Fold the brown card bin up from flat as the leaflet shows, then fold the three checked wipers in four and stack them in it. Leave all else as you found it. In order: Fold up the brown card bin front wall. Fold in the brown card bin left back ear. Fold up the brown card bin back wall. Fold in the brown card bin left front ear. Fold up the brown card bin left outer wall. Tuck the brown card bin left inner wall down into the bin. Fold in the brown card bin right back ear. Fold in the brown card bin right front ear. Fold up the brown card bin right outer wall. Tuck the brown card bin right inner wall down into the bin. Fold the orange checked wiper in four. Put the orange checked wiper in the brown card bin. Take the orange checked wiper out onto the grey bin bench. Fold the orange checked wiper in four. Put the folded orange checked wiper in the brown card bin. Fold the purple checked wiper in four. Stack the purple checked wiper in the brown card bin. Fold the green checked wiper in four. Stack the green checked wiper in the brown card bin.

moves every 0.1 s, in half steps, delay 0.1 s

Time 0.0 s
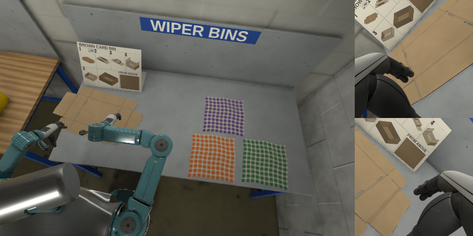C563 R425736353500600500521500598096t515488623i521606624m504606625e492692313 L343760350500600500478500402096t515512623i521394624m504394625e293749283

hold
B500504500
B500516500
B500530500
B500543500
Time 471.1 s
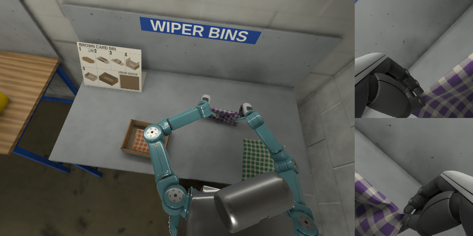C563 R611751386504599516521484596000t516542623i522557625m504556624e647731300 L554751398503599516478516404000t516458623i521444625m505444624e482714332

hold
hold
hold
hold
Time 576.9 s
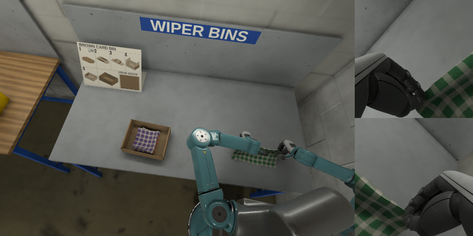C563 R666767332498600492521508597000t515542622i520556625m505557624e723712271 L610767344498600492479492403000t515454622i522448624m503446625e534701324

R505520524 L505520524497500500500e511504502
R505520524496500502500e489502512 L505520524496500502500
R505520524e491500510 L505520524
R507520525497502500500 L505520524497500500500
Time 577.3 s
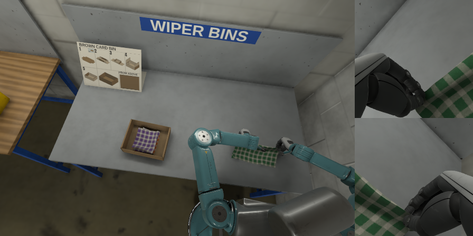C563 R667772337498599489521511597000t515542622i520556625m505557624e721713273 L611772350497599490479489403000t515454622i522448624m503446625e536703324

R505522524497500500500 L504522522496500499500
R505520524496500502500 L505520524496500499500
R505520524496500502500 L505520524496500502500
R505518524496500502500 L507518525496500502500
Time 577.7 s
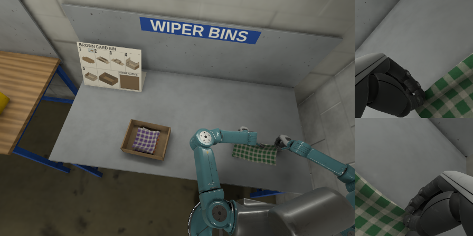C563 R668776342497599486521514597000t515542622i520556625m505557624e718715275 L612776355497599486479486403000t515454622i522448624m503446625e539706324

R507518525496500502500 L506518527496500502500
R506518527497500500500 L504518525497500500500
R506518527497500500500 L504518525496500499500
R504516525494500500500 L506516527494500500500
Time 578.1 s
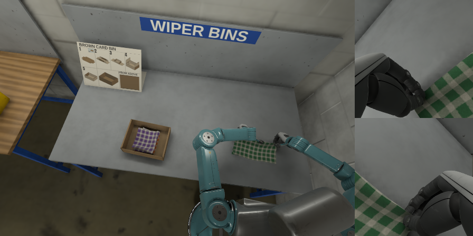C563 R670780348496599483521517596000t515542622i520556625m505557624e715717278 L613780360496598483479483404000t515454622i522448624m503446625e542708324

R507514528494500500500 L507514528496500502500
R507512528496500502500 L507512528496500502500
R505508524496500502500 L507510522496500502500
R504506517 L504506517497500500500
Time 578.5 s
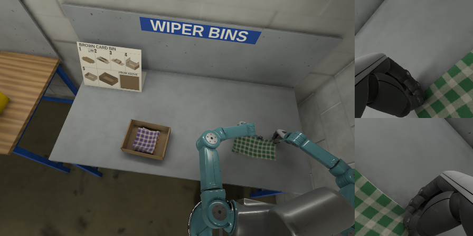C563 R671783353496598479521521595000t515542622i520556625m505557624e710718282 L615783366495598479479478405000t515454622i522448624m503446625e548711324

L500502508
R500500503
L500500500
R500500500
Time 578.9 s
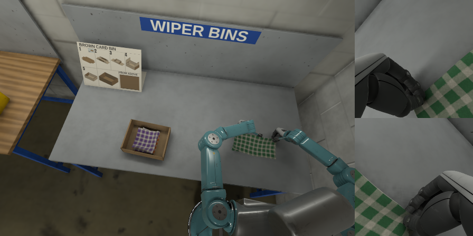C563 R671784355495598478521522595000t515542622i520556625m505557624e709718282 L615784368495597478479478405000t515454622i522448624m503446625e548711324

hold
Lt502491496i499507497m501504498
Ri500490496 Lt501502501i499500500m501500500
R501500501t502510497i500493497m500497499 L500500503t500510502i500494501m501496500
Rt501499500i500499499m499501500 Li499495501m500497501
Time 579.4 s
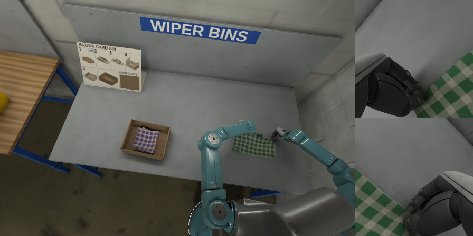C563 R671784355495598478521522595000t515542622i521556625m505557624e710718282 L615784368495597478479478405000t515455623i522447625m504445625e548711324

R500498503t500492502i500504501m499503501 L502498504t500514502i500492501m500493501
R499498504t500491502i500505501 L502498504t500506501i499496500m500497500
R500498506t500489502i500507501m500505501 L502498504t500507500i500494500m500494500
R502498504t500495500i500503500m500502500 L503498506t500501500i500498500m500499500
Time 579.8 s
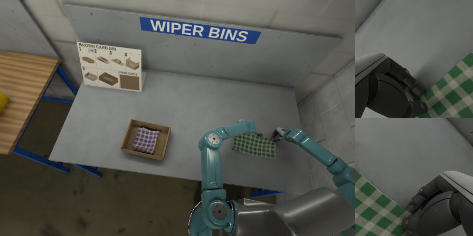C563 R671783356495598478521522595010t515535624i521560625m504560625e709718283 L615783369495597478479478405013t515468625i521440625m504439625e549711324

R502498504t500495500i500504500m500505500 L503496508t500505500i500494500m500494500
R502498507t500499500i500501500m500502500 L502494510503500500500t500502500i500498500m500498500
R502496510503500500500t500495500i500505500m500505500 L501492511506500500500t500506500i500493500m500493500
R502494510t500498500i500502500m500502500 L501488511506500500500t500502500i500499500m500499500
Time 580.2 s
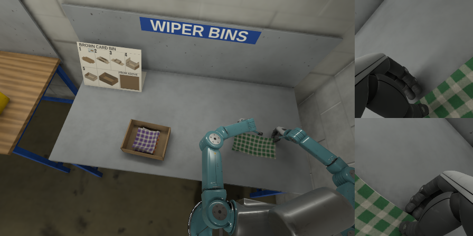C563 R672783357495598479521522595019t515530624i521563625m504564625e709717283 L616782370495598480479479405021t515471625i521435625m504435625e550711324

R502492510503500500500t500494500i500506500m500505500 L502474507507500498500t500506500i500494500m500494500e494480503
R500490508503500500500t500498500i500502500m500502500 L500460503511500497500t500502500i500499500m500499500
R502478504507500498500t500494500i500506500m500505500e508484500 L499456499511500497500t500506500i500494500m500494500
R500464500510500498500t500498500i500502500m500502500 L500460494510500498500
